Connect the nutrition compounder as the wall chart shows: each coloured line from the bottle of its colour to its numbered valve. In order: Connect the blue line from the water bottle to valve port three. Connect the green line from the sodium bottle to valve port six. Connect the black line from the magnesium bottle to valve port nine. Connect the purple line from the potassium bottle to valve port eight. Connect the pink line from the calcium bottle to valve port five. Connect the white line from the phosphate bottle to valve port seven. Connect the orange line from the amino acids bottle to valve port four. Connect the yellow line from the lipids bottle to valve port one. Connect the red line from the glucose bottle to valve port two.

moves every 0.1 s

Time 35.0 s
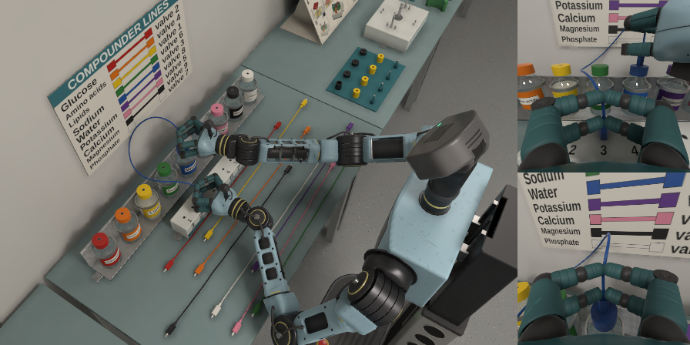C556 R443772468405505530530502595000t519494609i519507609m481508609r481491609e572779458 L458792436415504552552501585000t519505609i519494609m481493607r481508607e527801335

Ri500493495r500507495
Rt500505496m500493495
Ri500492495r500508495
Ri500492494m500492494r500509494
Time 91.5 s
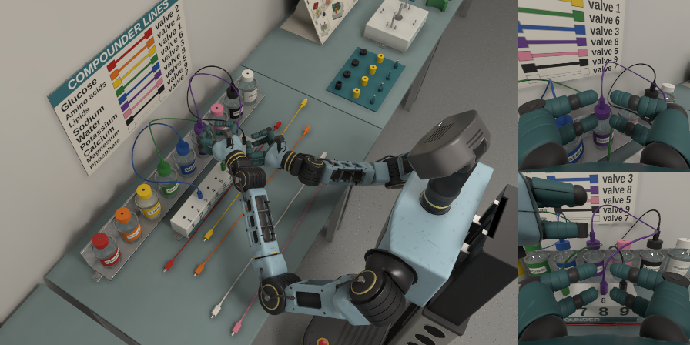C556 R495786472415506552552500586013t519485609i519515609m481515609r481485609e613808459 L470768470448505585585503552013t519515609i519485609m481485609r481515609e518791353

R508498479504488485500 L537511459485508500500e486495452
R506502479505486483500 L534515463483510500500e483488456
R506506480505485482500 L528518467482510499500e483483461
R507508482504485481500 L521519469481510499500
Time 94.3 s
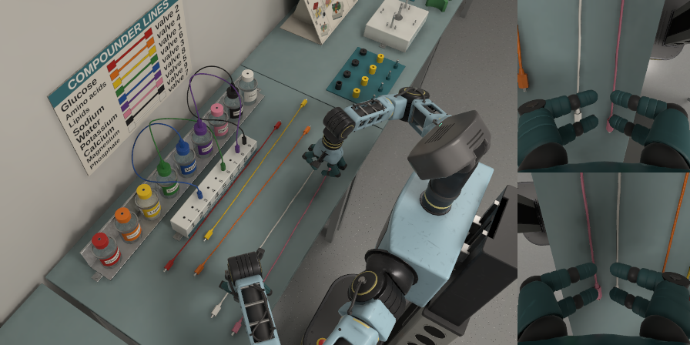C556 R554807461492600499416494554014t519485610i519515609m481515609r481485609e622773500 L495806359500600509589504454013t519515609i519485609m481485609r481515609e523746283

R519512512502494491500e508487506 L498515469490504500500
R510515508 L498517481
R504512504 L499513491
hold
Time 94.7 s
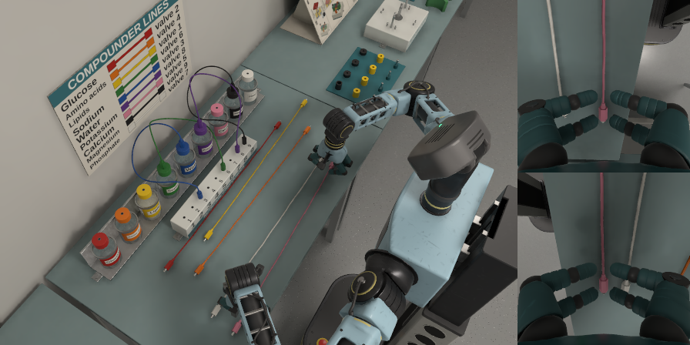C556 R559811465500600500413500549014t519485610i519515609m481515609r481485609e625770501 L494811351500600500587500451013t519515609i519485609m481485609r481515609e525744282

hold
R501500500
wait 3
L501500501
R501500501
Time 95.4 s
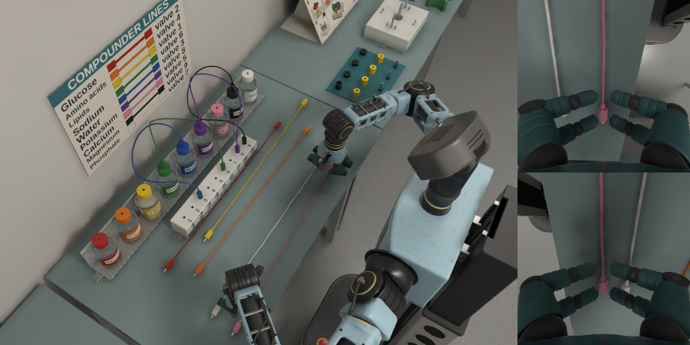C556 R559812465500600500413500550014t519485610i519515609m481515609r481485609e625770501 L494812351500600500587500451013t519515609i519485609m481485609r481515609e525744282

L501500501
hold
hold
hold
R502509499500499500500 L501509499
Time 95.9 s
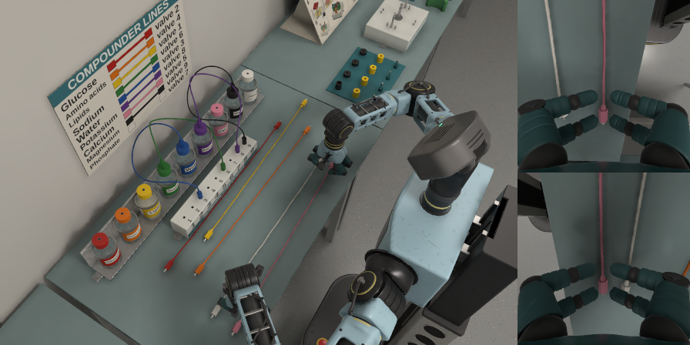C556 R559812465500600500413500550014t519485610i519515609m481515609r481485609e625770501 L494812351500600500587500451013t519515609i519485609m481485609r481515609e525744282

R502518499500498499500 L500518499500501500500
R502523499 L500522499
R502521499 L500520500
R502516499 L501516500
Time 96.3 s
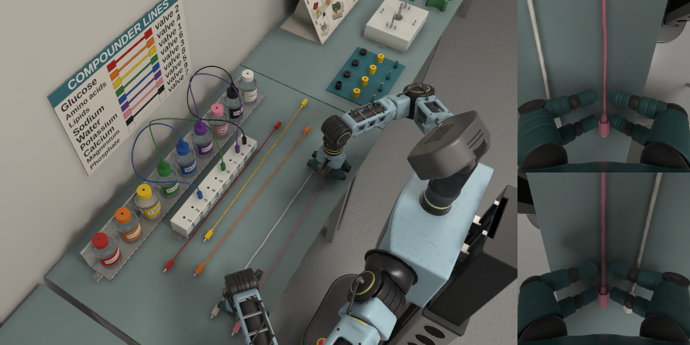C556 R559819465501600500412501548014t519485610i519515609m481515609r481485609e626772500 L494819351501600500587499450013t519515609i519485609m481485609r481515609e524746282

R502512500 L501511500500500501500
R501506500
L501502499
hold
hold
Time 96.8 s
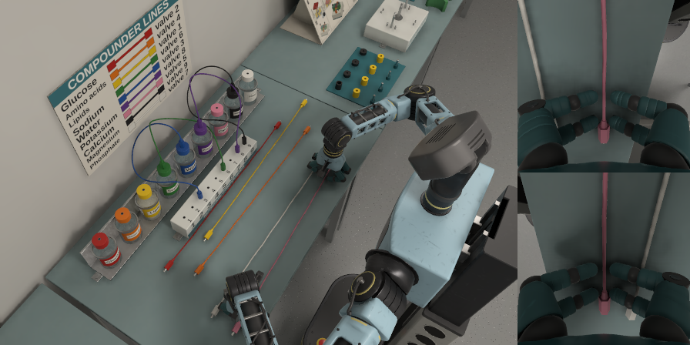C556 R559821465500600500412500548013t519486609i519515609m481515609r481485609e626773500 L494821351500600500587500450012t519514609i519486609m481486609r481514609e524747283

Rt500505500i500496500m500495500r500505500 L501502500t500496501i500504501m500504501r500496501
hold
Ri500496500 Lt500496501i500504501m500504501r500496501
Rt500504501i500496501m500496501r500504501 Lt500495500i500505500m500505500r500495500
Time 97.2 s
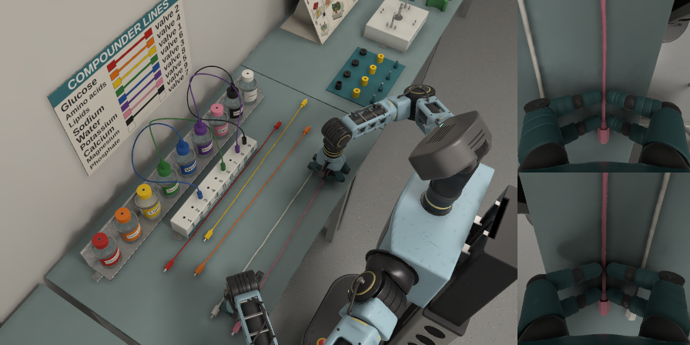C556 R559821465500600500412500548004t519490608i519511608m481511608r481489608e626773500 L494821351500600500587500450004t519510609i519490609m481489609r481511609e523747283

Rt500504501i500496501m500501501r500499501 Lt500495500i500505500m500505500r500495500
Rt500504501i500496501 Lt500495500m500499500r500501500
Rt500505500i500495500r500499500 Lt500495500i500505500
Rt500505500i500495500 Lt500497500i500503500
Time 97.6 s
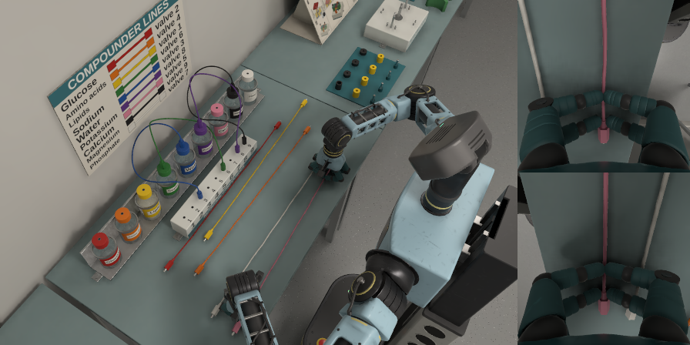C556 R559821465500600500412500548000t519494609i519508609m481511609r481489609e626773500 L494821351500600500587500450000t519506609i519492609m481490609r481510609e523747283

Rt500501499i500499499m500498499r500502499 Lt500499499i500502499m500503499r500497499
Rt500502498i500496497m500495498r500505498 Lt500498498i500504497m500506498r500494498
Rt500503497i500495496m500494497r500505497
R500499500 L501499499
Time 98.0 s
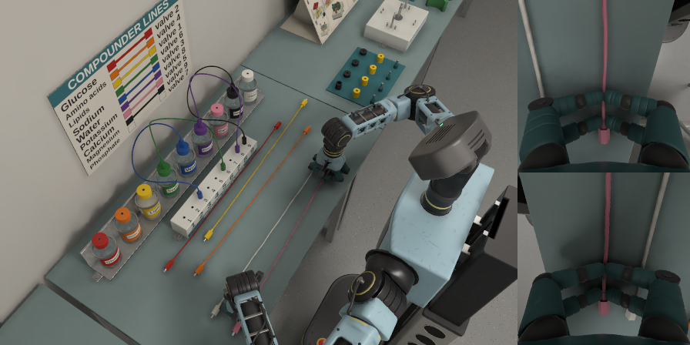C556 R559821465500600500412500548000t519494609i519508608m481509608r481491609e626773500 L494821351500600500587500450000t519506609i519492609m481491609r481509609e524747283

R500496500i500495498m500496498 L501496500m500504498r500496498
R500491499 L501491500
R501487498t500502499i500496499m500498499r500503499 L502487500
R501484498i500497498r500502499 L502483501t500499499i500503498m500503498r500498498
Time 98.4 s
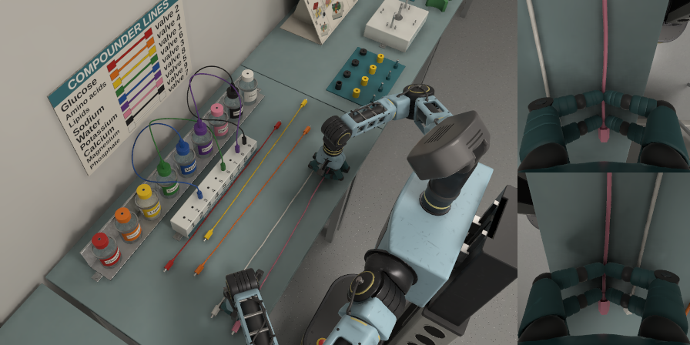C556 R559818464501600500412500548000t519494609i519508609m481509609r481490609e626772500 L494818351500600500587500450000t519506609i519492609m481491609r481509609e524746282

R500483498i500497498 L502482501
R500487499 L502487501
L501493501t500498499
hold
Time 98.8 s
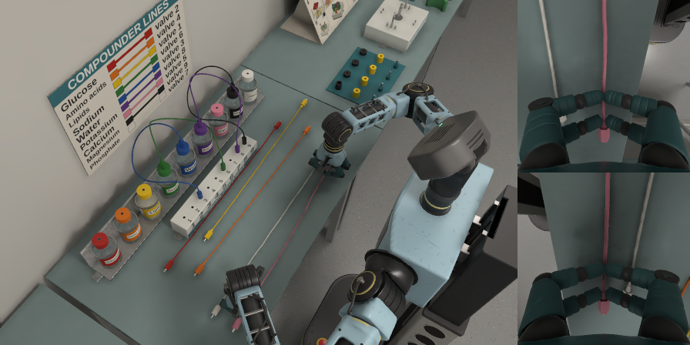C556 R559814464500600500412500548000t519494609i519508609m481510609r481490609e625771501 L494814351500600500587500450000t519507609i519492609m481491609r481510609e524745282

hold
hold
R501492500500501501500t500503498i500496497m500497498r500504498 L501492500t500498498i500504497m500504497r500496497
R499484501499502502500i500495497m500496498 L500484502502499500500t500497498r500495497
R495476505498504506500m500496497r500504497 L497476507506496502500i500505497
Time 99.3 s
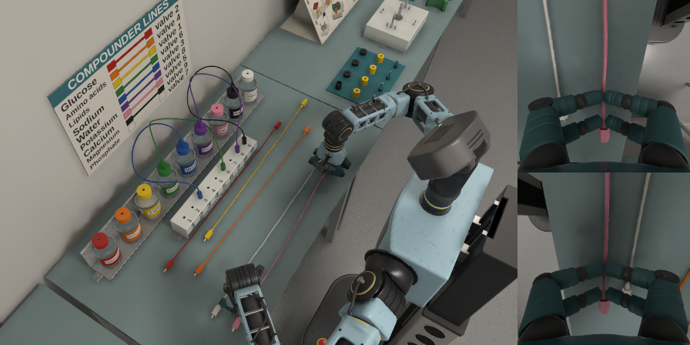C556 R558812464500600500413500549000t519494609i519508609m481509609r481491609e624770501 L494812351500600500587500450000t519507609i519492609m481491609r481509609e525744282

R490472509497508510500 L492472513510492503500
R486471513497511514500r500504497 L489471519514489504500
R482471515496513517500 L486471523516488504500
R481473517496513518500t500504497i500494496m500495497r500505497 L485473526518488504500m500505497r500495497
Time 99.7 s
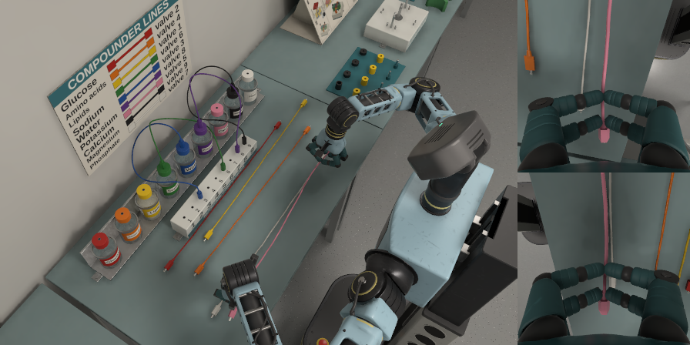C556 R553802468485599497420489559000t519494609i519508609m481509609r481491609e628767502 L491802357495599514592510461000t519507609i519492609m481491609r481509609e526741281

R480474518496513518500i500493495m500494496r500506496 L485474528518487505500t500496497i500506496m500506496r500494496
R479475518496514518500t500505496i500492494m500493495r500507495 L485475529518487505500t500495497i500507495m500507495r500493495
R478475517495514519500t500506496m500492495r500508495 L486476530518487505500t500495496i500508494m500508494r500492494
R477476517495514519500t500506495i500491493m500492494r500508494 L486476531519487505500t500495496i500509494m500509494r500491494
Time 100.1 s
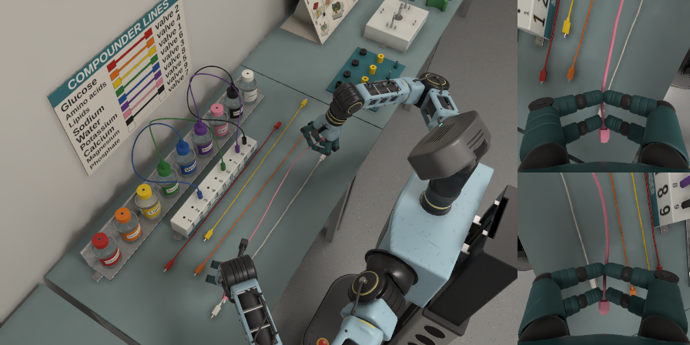C556 R545793474464593496434477572000t519494609i519508609m481509609r481491609e633764503 L485793368486593533595522479000t519506609i519493609m481491609r481509608e526741281

R476476516495514519500i500490493m500491494r500509494 L487477533519487505500i500509493
R475475516496514519500t500506495e508493501 L487477534519487505500t500494496
R475475515496514519500e504496500 L488477535518487505500
R475474514496514519500 L489476535518487505500
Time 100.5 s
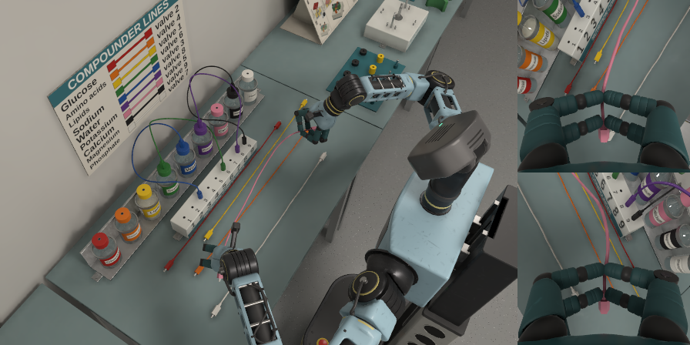C556 R536784480444583499454469583000t519494609i519507609m481509608r481491609e636762503 L479785380474583549596529500000t519506608i519493609m481492609r481508608e524744283

R474474514496513519500 L490476536518487505500
R474474513496513519500 L490476536519487505500
R474474512496514519500 L491476537519487505500
R474473511496514519500 L492476537519487506500e483515519
